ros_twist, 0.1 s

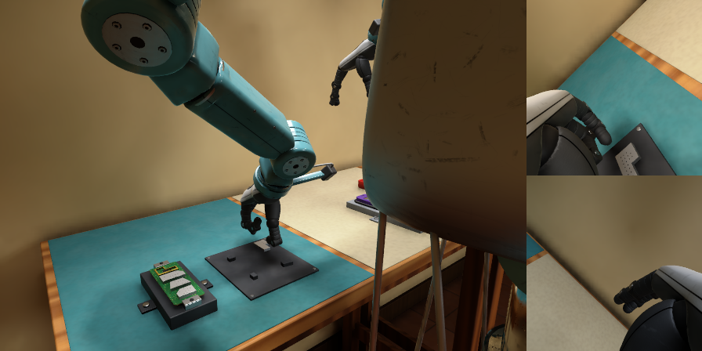R 491 -285 266, 0 0 -100, 100 0 0, 96, tips 15 -12 123, 21 106 124, 4 106 125. L 447 27 22, 0 0 -100, -100 1 0, 25, tips 16 -19 106, 16 -74 108, 6 -43 74. Base. Camera -50 381 318, 78 -57 -26, -60 -80 -3

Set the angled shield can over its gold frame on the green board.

right_twist: {linear: {x: 0.000, y: 0.000, z: 0.000}, angular: {x: 0.00, y: 0.00, z: 0.00}}
right_gripper: {position: 0.096}
right_thumb: {thumb_x: 0.000, thumb_y: 0.000, thumb_z: 0.000}
right_index: {index_x: 0.000, index_y: 0.000, index_z: 0.000}
right_middle: {middle_x: 0.000, middle_y: 0.000, middle_z: 0.000}
left_twist: {linear: {x: -0.006, y: 0.002, z: -0.054}, angular: {x: 0.00, y: 0.00, z: 0.00}}
left_gripper: {position: 0.025}
left_thumb: {thumb_x: 0.000, thumb_y: 0.000, thumb_z: 0.000}
left_index: {index_x: 0.000, index_y: 0.000, index_z: 0.000}
left_middle: {middle_x: 0.000, middle_y: 0.000, middle_z: 0.000}
cmd_vel: {linear: {x: 0.000, y: 0.000}, angular: {z: 0.00}}
